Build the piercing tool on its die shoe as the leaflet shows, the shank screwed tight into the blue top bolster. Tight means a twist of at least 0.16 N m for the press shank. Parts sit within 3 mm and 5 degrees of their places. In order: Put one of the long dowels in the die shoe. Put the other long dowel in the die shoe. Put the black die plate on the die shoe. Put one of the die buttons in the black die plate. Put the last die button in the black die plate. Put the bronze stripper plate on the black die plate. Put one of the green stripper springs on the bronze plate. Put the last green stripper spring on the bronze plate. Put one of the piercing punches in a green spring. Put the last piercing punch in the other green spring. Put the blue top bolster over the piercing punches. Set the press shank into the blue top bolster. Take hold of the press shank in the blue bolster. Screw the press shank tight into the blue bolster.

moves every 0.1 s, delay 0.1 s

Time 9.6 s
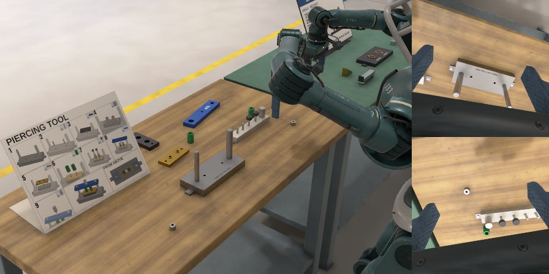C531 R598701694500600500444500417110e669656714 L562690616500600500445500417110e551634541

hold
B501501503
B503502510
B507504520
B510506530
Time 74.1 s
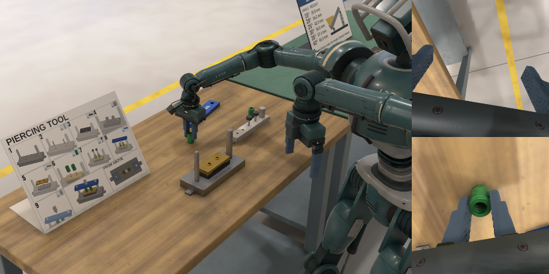C531 R489758688500600500422500563023e559683708 L563690542500600500537500407110e618633490

R500499500
R500494500
R501486498
R506478489
R511474477
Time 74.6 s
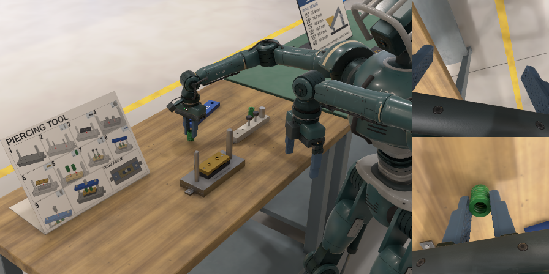C531 R490755687500600500422500563023e559683709 L563690542500600500537499407110e618633490

R516476466
R519481459
R521483456
R521484456
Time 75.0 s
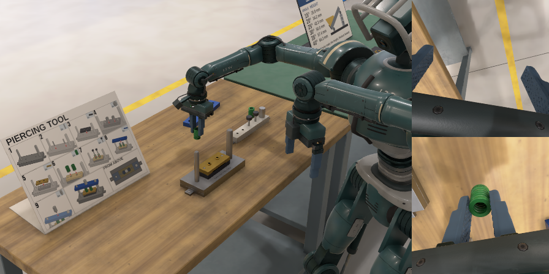C531 R497745672500600500422500563023e561680711 L563690542500600500537499407110e618633490

R521484455
R521484455
R521484455
R521486456e486498485
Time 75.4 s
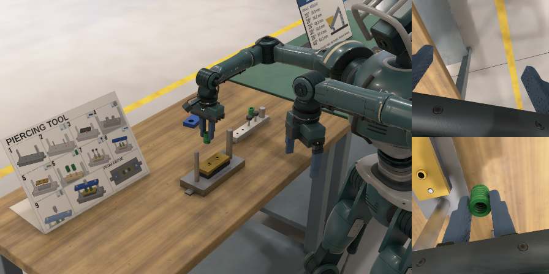C531 R505738654500600500422500563023e558680708 L563690542500600500537499407110e618633490

R519493460e487498486
R516503467
R510511480
R504513493
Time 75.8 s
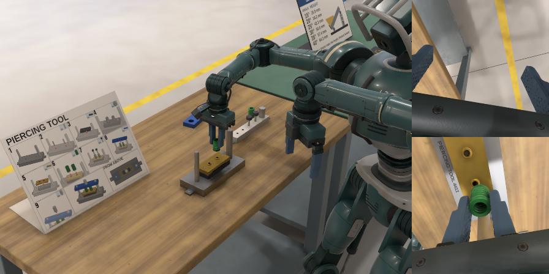C531 R513737638500600500422500563023e552680702 L563690541500600500537499407110e618634490

R500509500500499500500
hold
hold
R500500500
R500501500
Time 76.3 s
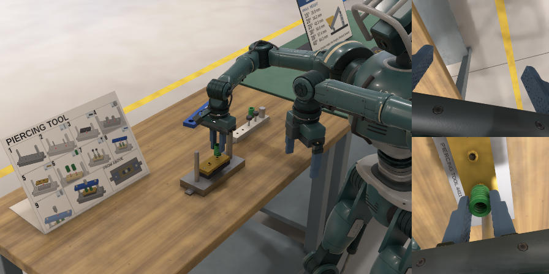C531 R513740637500600500422500562023e552681701 L563690542500600500537500407110e618634490

R500504500
R500507499
R499507499
R499506500
